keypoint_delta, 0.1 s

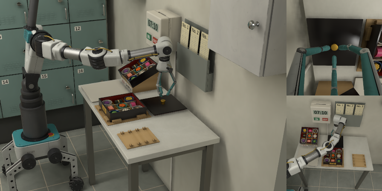R 116 975 2086, 0 100 0, -99 0 11, 31, tips 0 -22 200, 19 11 200, -19 11 200. Base. Camera 1047, 0 43 90, 100 0 0

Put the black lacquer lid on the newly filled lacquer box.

R500505500507501500493501502t500494500i504503500m496502500 B500500500
